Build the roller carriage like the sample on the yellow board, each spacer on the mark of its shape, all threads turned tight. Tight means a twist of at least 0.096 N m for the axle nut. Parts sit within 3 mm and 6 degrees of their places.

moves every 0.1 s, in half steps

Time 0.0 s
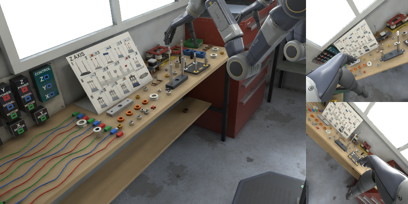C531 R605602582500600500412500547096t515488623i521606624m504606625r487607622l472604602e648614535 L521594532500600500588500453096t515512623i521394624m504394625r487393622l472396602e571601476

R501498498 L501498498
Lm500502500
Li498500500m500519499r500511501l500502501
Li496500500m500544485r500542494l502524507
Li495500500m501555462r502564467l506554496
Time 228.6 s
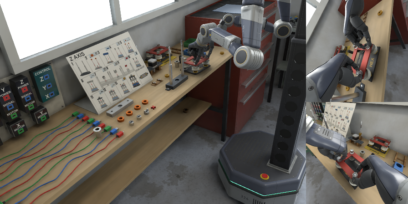C531 R564652632483585450406501534004t514533625i516559626m507544570r490540562l479540556e670622634 L546652612476597497508499400005t515468624i516440625m506456572r490459563l479461557e588612518

R506500496500566500500t502513496i502489496m500500497r500500497l501501498 L501500498500556500500i502513496m500500497r500500497
R507500495499562502500m500500497r500501497l500501498 L501500498503554499500t500491498m500500497l501499498
R505500494499562502500 L500498496503554499500m500500497r500500497l500500498
R506500492500562500500t503513496m500500497r500501497l500500498 L500498496500552500500m500500497r500500497l500500498
R503498495500552500500 L499498497500544500500
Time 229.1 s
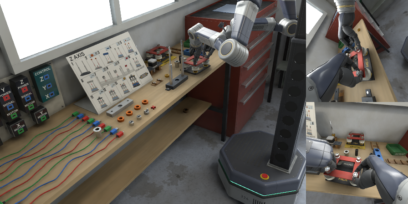C531 R564652631458585468440501580004t513533624i516560626m507544566r490541558l479540553e680620635 L545652612478597510459500409005t516468624i516441625m506456567r490460559l479460554e571603513

R501498498500528500500m500500497r500501498l500501498 L499498497500524500500t500490497m500500497r500499497l500499498
hold
R502498501500502500500 Lm500500497l500499498
Rm500501499r499502499
Li502511496m500499498r499499499l500499499
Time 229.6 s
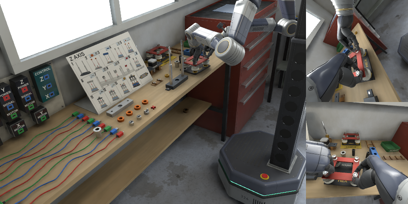C531 R564652631455585471447500585004t513533624i516560625m507545563r490543556l478542551e678621636 L545652612479597511453500412005t516468624i516441625m507456564r490459557l479459552e567601513

hold
hold
L505496498
hold
Rt505512496
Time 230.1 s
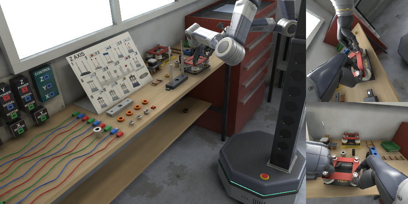C531 R564652631455585471447501585004t513533624i516559625m507545563r490543556l478542551e678621636 L545652612479597511453500412005t515468624i516440625m507455563r490458556l478458551e568602513

hold
hold
R500498500500484500500t502508498i501494498 L503498499500486500500t500494499i501507498
R500500500500468500500t500502500i500499500 L502498501500468500500t500499500i500501500
R499500502500454500500t500499500i500501500 L502498501500454500500t501501500i500499500
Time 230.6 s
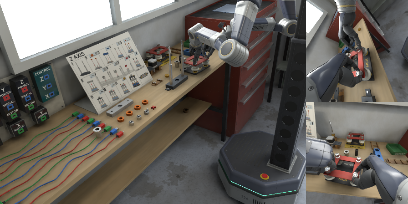C531 R564652631461585464434501575006t514532624i516561626m507545563r490543556l478542551e679620635 L545652612478597507468500405007t514469625i516440626m507455563r490458556l478458551e571603513

R498500504500442500500t500498500i500502500 L502498501500446500500t501502500i500497500
R496500504502438501500t499496500i500503500 L501498503500440500500t501503500i500497500
R496500503502436501500 L501498503499438502500
R496498503500432500500 L501498503499436502500t500501500i499498500m500500501e560532532
R495498502500426500500 L500500504500430500500m500499503r500500503l500501503
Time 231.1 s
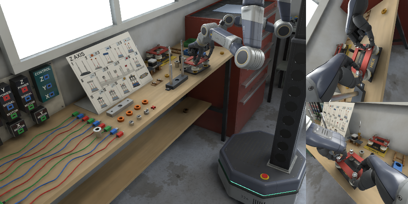C531 R563652632489585449403501523011t514528625i516564626m507545563r490543556l478542551e671622634 L545652612477597494527500404011t515472624i515436626m507455563r490458556l478458551e589613518

R492498498499416502500m500500501r500499501l500500501 L500500504498422499500l500502504
R495498497499424502500t501501500i500501500m500498503r500498502 L499496502499428502500m500501506r500501503l500501503
R498496499499458502500m500499504r500499504l500500502 L497496501499460502500m500501504r500500502l500500503
Rm500500504l501498505 Lm500500504r500500502l500500503
R504498497502498501500i499500500m500500503r500499503l501499503 L504500497m500500502r500500502l501500502
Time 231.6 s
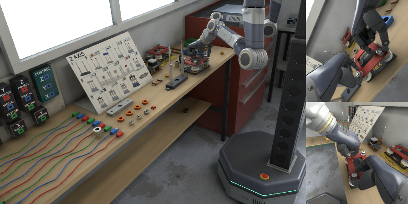C531 R563652632511585448402500480011t514528625i516565626m507544567r490542560l478540555e653621639 L545651613482597485563500422012t515472625i515435626m507455570r490458561l478460557e597618528

Rr501497504 Lm500500502r500500502l501500502
Rm499500502r500498504l500500502 Lm500500502r500500502
Rm499500502r500499503 Lm499500502r500500502
Rr500500502 Lr500500502l500501501
Rm500500502l500500502 L500500500m500500502
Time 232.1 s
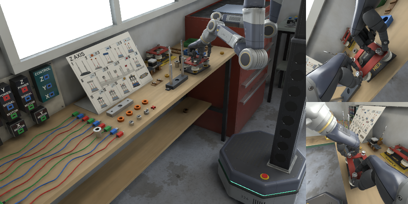C531 R563652632511585448402500480010t515529625i515565626m506544570r490539565l478540558e653621639 L545652613482597485562499422011t515472625i515435626m506456572r490459564l478461559e597618528

Rm500500502r500501501
Rm500500502r500501501 Lm500501501r500501501l501500501
Rm500500502r500501501l501499501 Lm500501501
Rm500500502 Lr500501501
Rt501503500i501496500m500500503 Lt500497500i500503500
Rt501506500i501493500 Lt500494500i501506500
R501500498i501493500 L501498498i501506500
Rt500501500i501493500 Lt500500499i501506500
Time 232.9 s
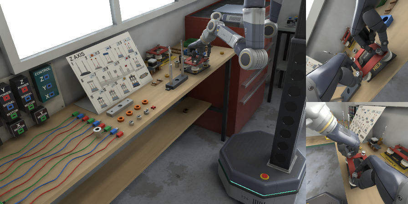C531 R563652632511585448402500480005t515531625i516560626m506543574r490540566l479539560e653621639 L545651613482597485562499422006t515469625i516440626m506457574r490460566l479461560e597618528

Rt500504499i500495499 Lt500497499i500502499
R503500499500508500500t501509497i501492497m500500498r500500498l500500499 L501500498502508501500t501492498i501506498m500500499l500500499
R505500498500520500500t501514496i502489495m500500497r500500497l500500497 L501500498502518501500t501487497i501509497m500500497r500500497l500500497e489492481
R508500497501548498500t501514496m500500497l501500497 L504500497500546500500t501485496i502511496
R510502498501578498500i502488496m500500497r500500497 L504500496498576499500t500486496m500500497r500500497e465476453
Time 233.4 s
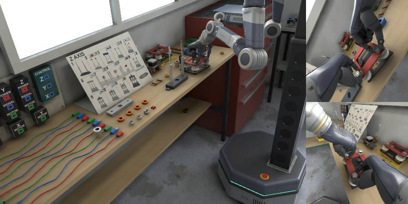C531 R563652632501585447400501499004t514532624i516559626m506544572r490540563l479539557e660622636 L545652613479597489547500412005t516468625i516441626m507456572r490460563l479461557e595616524

R510500498500582500500m500500497r500500497l501501498 L503500495500578500500i502511496m500500497r500500497l501499498
R509500496499572502500t502512497m500500497l500500498 L502500496502568501500m500500497l501499498
R507500495499564502500m500500497r500500497l500500498 L500500496502562501500t501488497m500500497r500500497l501499498e435470469
R505500494500562500500t503512497m500500497l500500498 L499500497500560500500m500500497r500499497l500500498
R505500494500562500500t503511497m500500497r500501497l500501498 L499500497500558500500
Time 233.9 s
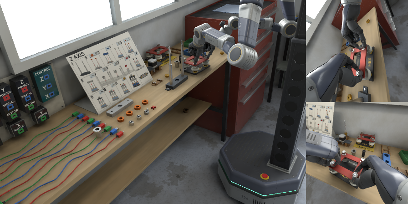C531 R564652631468585458422501563004t514533624i516559626m506544568r490540559l479540554e679621635 L545652612476597504483499401004t516468625i516441625m507456567r490460560l479459554e579608514

R505500491500560500500 L500500496500558500500t500488496i502512496m500500497r500499497l500500498
R501498494502546501500m500500497l500501498 L499498497500546500500
R500498496502522501500r499501499
L503500499501504498500t499488497m500499498r500499499l500499498
R500498500500502500500t504512497m500501498r499501499l500501499
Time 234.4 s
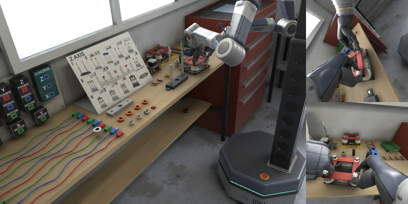C531 R564652631455585472447500585004t514532624i516559626m507544564r490541557l478541552e678621636 L545652612479597511453500412004t516468624i516441626m507456564r490459557l478459552e568602513

L503498499500500500500
Lt500488496r499499499
R500500500500490500500t502506498i501494498m500500501 L502500501500492500500t500494498i500506498r500499500
R500500500500476500500t499500500i500501500m500499501l500499500 L502500501500478500500t500501500i500501500r500501500
R497500501500462500500t500498500i500502500 L502500501499462502500t500501500i500498500r500501500
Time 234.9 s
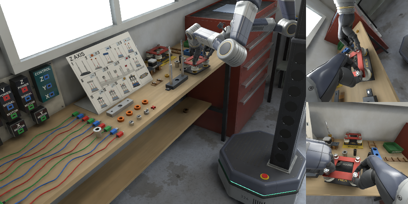C531 R564652631458585468440501580005t514532624i516560626m507545563r490542556l478542551e679621636 L545652612478597510460500408006t515469625i516440626m507455563r490458556l478458551e570604513

R496500503500448500500t500497500i500502500 L501500503499450502500t500503500i500497500
R497500505500440500500t500496500i500503500 L501500503500446500500t501504500i500496500
R497500505500438500500t500496500 L503500504500442500500
R496500504502434501500i500503500 L503500504500440500500i500497500
R496498500502430501500t500499500i499502500 L501498503500436500500
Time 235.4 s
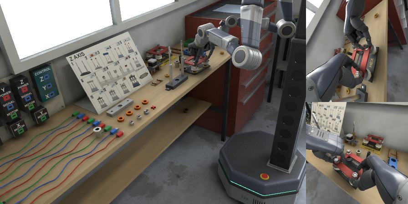C531 R563652631482585451407501536012t514527625i516564626m507544563r490542556l478541551e673622634 L545652612477597497512500401012t515473625i516436626m507455563r490458556l478458551e588612518

R494500499500422500500t500501500i499503500m500500501r500499501l501500501 L499498502497430501500t500499500m500501504r500500503l500500502e546524541
R494498499499420502500m500500502r500500502 L499498502497428501500i499500500m500501505l500500503
R496498498499448502500r500500502l501500501 L499498502499454502500m500500506r500501503l500501503
R501498498m500500502r500500502l500500502 L500498500501484503500m500500505r500501505l501502505
Rt501501500i500499500m500500502r500499504l501498503 Lm500500505
